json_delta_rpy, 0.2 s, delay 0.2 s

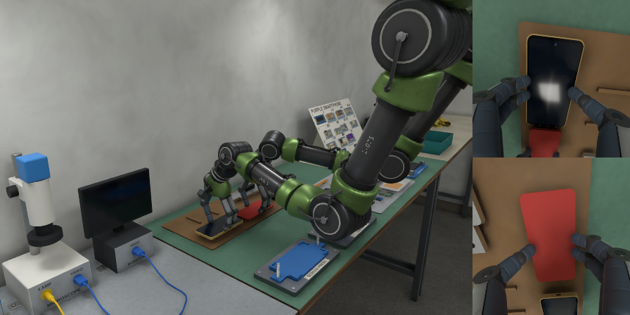R 621 -18 32, 0 1 -100, -100 -2 0, 48, tips 0 -30 145, 12 35 146, -12 35 146. L 615 163 44, 0 0 -100, 100 5 0, 52, tips 0 32 145, 12 -37 147, -12 -37 147. Base. Camera -114 898 569, 63 -71 -30, -75 -66 -1

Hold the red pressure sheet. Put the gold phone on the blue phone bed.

{"right": {"position": {"x": -1.5, "y": 0.4, "z": 14.1}, "grip": 0.27}, "left": {"position": {"x": -39.4, "y": -1.3, "z": 9.9}, "grip": 0.29}}
